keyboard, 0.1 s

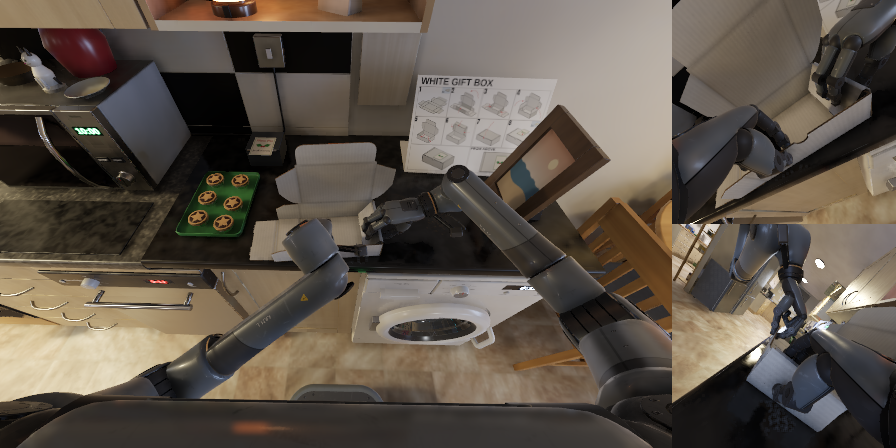R 113 554 392, -48 88 -5, -87 -48 -11, 30, tips 17 30 122, 26 77 124, 6 76 123, -14 47 62. L -25 536 335, 5 100 1, 8 1 -100, 0, tips 16 -43 122, 24 -56 124, 6 -56 123, -14 -43 57. Base. Head 1 52. Camera 591, 0 79 61, 100 0 0

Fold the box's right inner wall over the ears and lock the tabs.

R> x2 thumb 0 1 0 L> f2 w1 k1 e1
